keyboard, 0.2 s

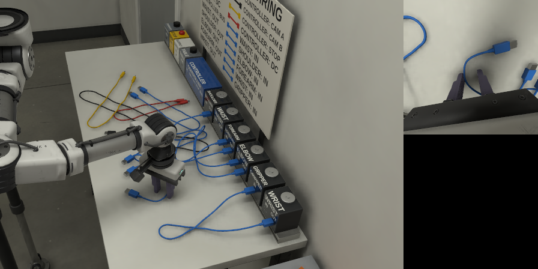R -54 883 821, 4 100 6, -88 1 47, 30. Base. Camera 1696, 4 64 77, 100 -6 0

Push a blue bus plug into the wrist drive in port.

> a2 r6 s5
